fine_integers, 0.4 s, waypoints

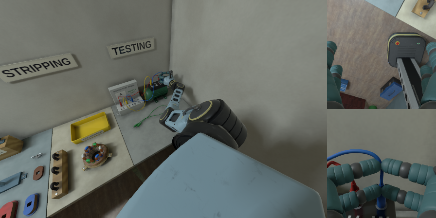R 524 -700 193, 91 -40 2, -40 -91 2, 0, tips 19 -8 108, 19 7 108, -19 7 107, -19 -7 108. L 472 311 291, 0 0 -100, 0 -100 0, 112, tips 19 66 131, 19 -66 131, -19 -66 131, -19 66 131. Base. Head -57 49. Camera 92 -61 663, 36 -55 -75, -84 -55 0
52423,-70034,19343,19694,-3977,19999,0,1859,-764,10824,1857,712,10821,-1857,714,10737,-1857,-747,10770,47238,31106,29070,31382,8,-11,11170,1857,6611,13104,1857,-6610,13103,-1857,-6610,13103,-1857,6615,13101,0,0,0,-9915,8576

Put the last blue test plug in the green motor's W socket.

52612,-70089,19637,19694,-3963,20039,0,1854,-4,10275,1857,-579,9806,-1857,-390,9832,-1857,367,9832,47450,30805,29109,31398,7,-37,11170,1857,6611,13104,1857,-6610,13103,-1857,-6610,13103,-1857,6615,13101,0,-10,-1,-9913,8577
